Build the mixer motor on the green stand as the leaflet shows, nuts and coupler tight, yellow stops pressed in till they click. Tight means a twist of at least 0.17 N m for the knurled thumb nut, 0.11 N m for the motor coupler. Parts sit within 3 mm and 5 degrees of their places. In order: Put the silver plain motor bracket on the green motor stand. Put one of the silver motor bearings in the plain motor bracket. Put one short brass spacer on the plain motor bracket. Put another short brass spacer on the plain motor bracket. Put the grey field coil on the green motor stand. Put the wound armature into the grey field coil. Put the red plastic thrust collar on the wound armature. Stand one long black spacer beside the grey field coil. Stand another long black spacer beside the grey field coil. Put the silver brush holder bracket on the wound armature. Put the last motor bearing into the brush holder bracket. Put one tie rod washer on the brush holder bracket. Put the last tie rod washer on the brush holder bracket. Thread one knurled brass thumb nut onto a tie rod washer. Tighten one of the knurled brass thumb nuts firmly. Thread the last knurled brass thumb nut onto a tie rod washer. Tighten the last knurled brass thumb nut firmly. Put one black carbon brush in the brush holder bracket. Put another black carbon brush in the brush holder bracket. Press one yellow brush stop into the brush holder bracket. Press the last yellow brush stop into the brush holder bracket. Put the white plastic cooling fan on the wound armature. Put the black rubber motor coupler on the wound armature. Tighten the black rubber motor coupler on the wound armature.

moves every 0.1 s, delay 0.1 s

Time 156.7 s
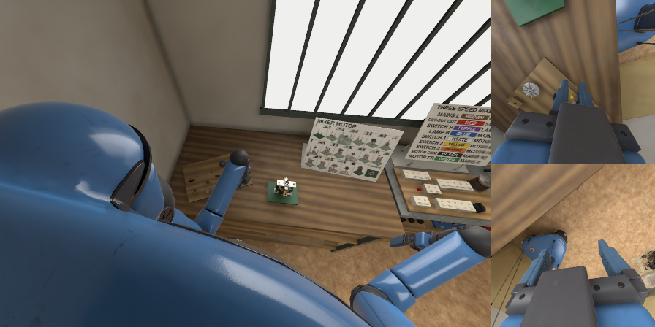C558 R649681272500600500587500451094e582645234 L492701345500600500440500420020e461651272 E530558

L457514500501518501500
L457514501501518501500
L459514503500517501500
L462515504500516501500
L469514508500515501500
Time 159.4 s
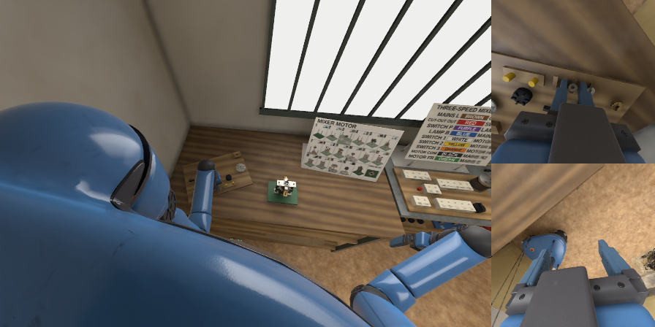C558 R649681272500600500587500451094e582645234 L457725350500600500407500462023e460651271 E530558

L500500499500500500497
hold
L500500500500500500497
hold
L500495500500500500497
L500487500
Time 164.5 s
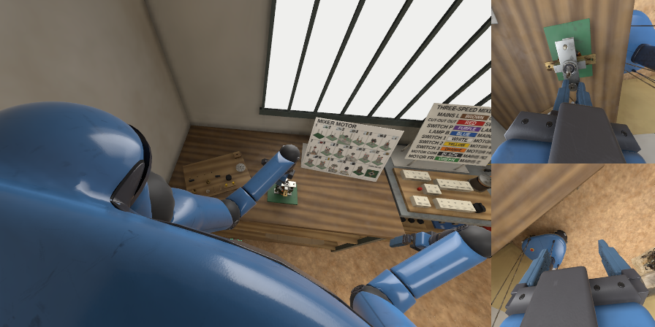C558 R649681272500600500587500451094e582645234 L541696348500600500456500410017e484645293 E530558

L500505500
L500504500500500500508
hold
L500501499
hold
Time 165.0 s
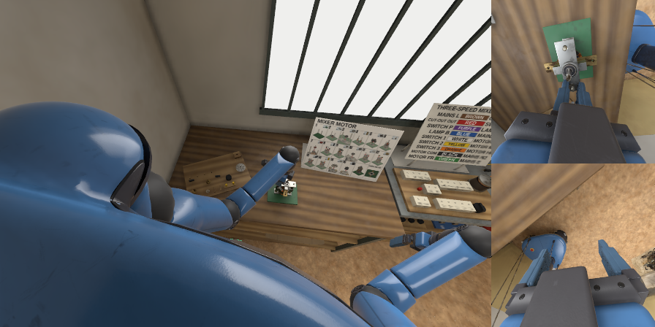C558 R649681272500600500587500451094e582645234 L541698348500600500456500410017e484645293 E530558

hold
hold
L492494504
L483488508
L474485510500502500500
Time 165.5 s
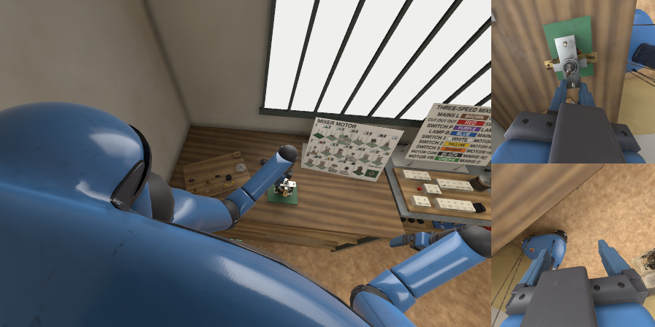C558 R649681272500600500587500451094e582645234 L537695350500600500456500410025e482646293 E530558

L467486509500505500500
L459494505500509500500
L452502501500511500504
L449508497500512500500
L450511494500512500500
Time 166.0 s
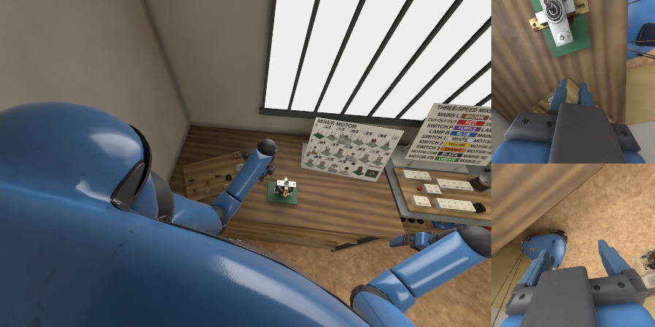C558 R649681272500600500587500451094e582645234 L514694351501600500442500419025e470649286 E530558

L451513493500512501500
L450514492500512501500
L450514491500511501500
L451514491500511501500
L451514492501512500500
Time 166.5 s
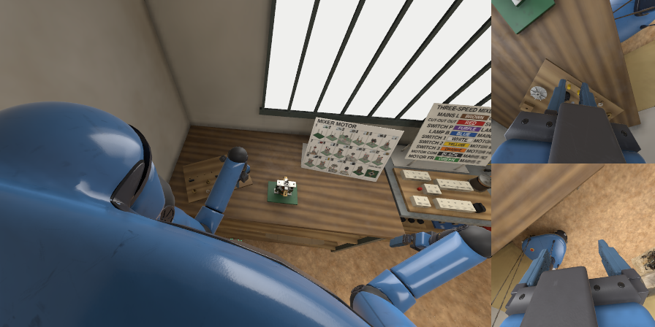C558 R649681272500600500587500451094e582645234 L490700347500600500427500432029e462651275 E530558

L451514492501512500503
L451514493500512501500
L451514494500512501500
L454515497500511501500
L459514501500510501503
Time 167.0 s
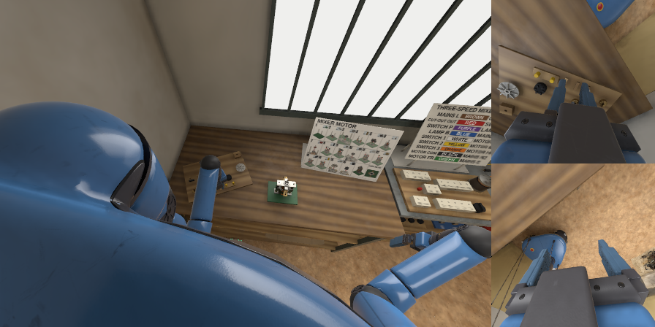C558 R649681272500600500587500451094e582645234 L463708343501600500413501450032e460651264 E530558

L467514505500508501497
L476513509500507501500
L484510510501505501500
L491507508
L496504505500501500500
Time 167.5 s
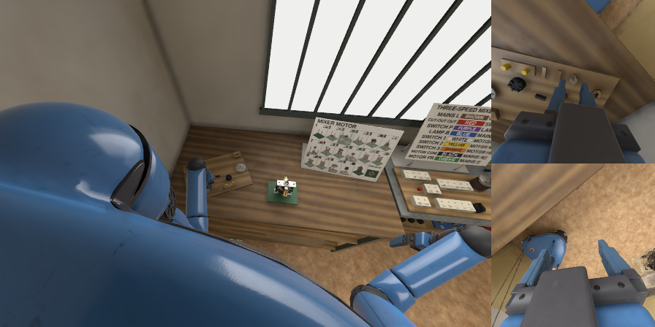C558 R649681272500600500587500451094e582645234 L449715346500600500408500462029e461651266 E530558

hold
L500499500500500500503
hold
hold
hold
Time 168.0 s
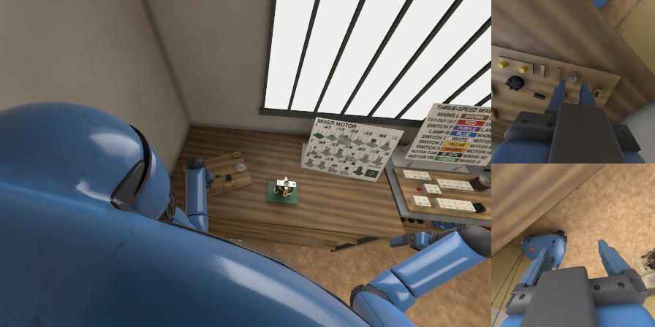C558 R649681272500600500587500451094e582645234 L448716347500600500407500462029e461651268 E530558

L500500500500500500503
L500500500500500500497
hold
hold
L500507500
